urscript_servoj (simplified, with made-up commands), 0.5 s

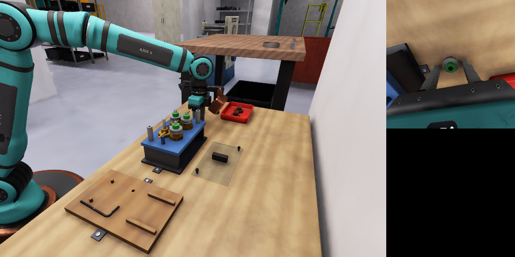R joints -31 20 89 0 71 37, 727 406 22, 0 0 -100, 9 100 0, 54. Camera 952 -309 412, -29 82 -49, 94 33 0
servoj([-0.5470, 0.3424, 1.5577, -0.0004, 1.2340, 0.6412])
rq_move(130)

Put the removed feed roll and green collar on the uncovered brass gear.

servoj([-0.5471, 0.3453, 1.5715, -0.0005, 1.2151, 0.6414])
